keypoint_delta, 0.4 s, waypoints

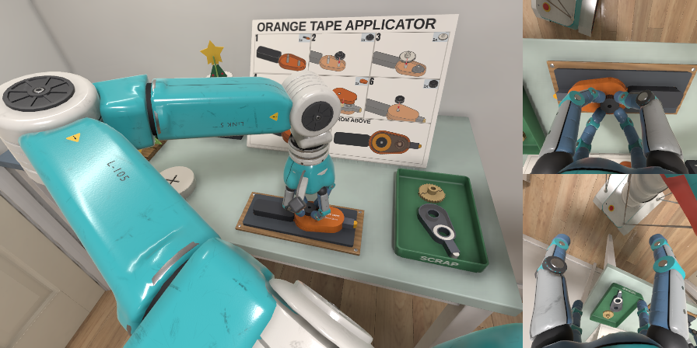R 324 313 101, 0 100 0, -82 0 58, 126, tips 0 -73 123, 72 0 123, 0 72 123, -72 0 123. L 38 416 344, 0 100 0, -88 0 -47, 21, tips 0 17 122, 17 0 122, 0 -18 122, -17 0 122. Camera 465, -8 68 73, 99 12 0

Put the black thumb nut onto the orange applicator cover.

R500500500 L501500500522501472476501529t500504500i505500500m500495500r496500500
